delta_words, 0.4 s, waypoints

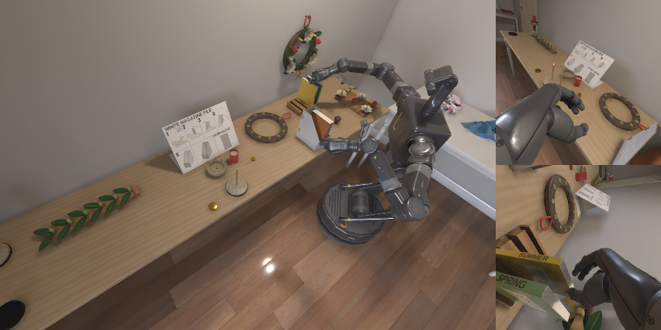R 504 927 1529, -43 70 58, -80 0 -60, 22, tips 15 28 124, 23 65 125, 6 65 126, -10 40 66, -21 39 59. L 438 845 848, -17 62 77, 98 0 22, 24, tips 15 -27 124, 24 -66 126, 7 -67 126, -10 -40 66, -21 -39 59. Base. Camera 1961, 3 78 62, 100 -4 0

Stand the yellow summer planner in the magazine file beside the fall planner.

R left 5 down 27 away 5 open 4t500498500i500502500m500502500r500500500l500500500 L right 0 open 1t500500500i499500500m500500500r500500500l500500500 B500500500
